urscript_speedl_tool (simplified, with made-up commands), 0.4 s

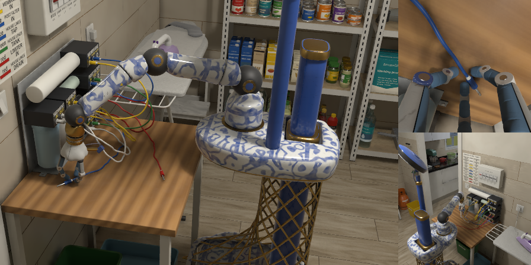R -403 1054 1560, -11 99 3, -27 0 -96, 25, tips 0 -20 147, 18 10 147, -18 10 147. Base. Camera 1075, 2 48 88, 100 -4 0

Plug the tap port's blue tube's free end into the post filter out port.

speedl(in_tool([0.007, 0.000, 0.026, 0.00, 0.00, 0.00]), a=5)
rq_move(239)
set_thumb([0.000, 0.021, -0.005])
set_index([-0.023, -0.014, -0.008])
set_middle([0.024, -0.015, -0.007])
set_base([0.000, 0.000, 0.000])
